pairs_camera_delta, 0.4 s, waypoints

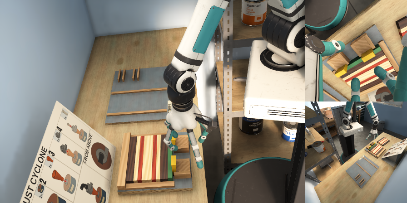R 107 122 1087, 13 74 66, -99 8 11, 71, tips 0 -44 146, 111 -36 131, 26 36 145, -26 34 145, -113 -37 129. Base. Camera 985, -14 -74 -66

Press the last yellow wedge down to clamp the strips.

position x=+4 y=-4 z=-3 rotation rx=+0.1 ry=+0.2 rz=-0.2 grip=-1 thumb thumb_x=+0 thumb_y=+1 thumb_z=-1 index index_x=+2 index_y=-1 index_z=-2 middle middle_x=+0 middle_y=+0 middle_z=+1 ring ring_x=+1 ring_y=+1 ring_z=+0 little little_x=+0 little_y=+0 little_z=+0 | base forward=+0 left=+0 turn_left=+0.0
